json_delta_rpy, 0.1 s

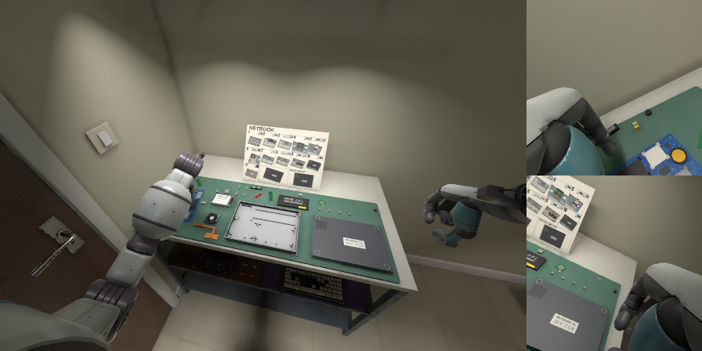R 481 -325 318, -10 11 -99, 99 -7 -11, 12, tips 24 35 133, 26 81 135, 8 54 93. L 643 507 84, 13 -2 -99, 3 -100 3, 28, tips 21 -24 153, 22 -90 154, 9 -54 92. Base. Head 13 41. Camera 132 18 722, 74 17 -66, 22 -98 0

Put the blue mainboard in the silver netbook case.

{"left": {"position": {"x": 3.4, "y": -0.5, "z": -4.8}, "rotation": {"roll": 0.0, "pitch": -0.2, "yaw": 1.6}, "grip": 0.25}}
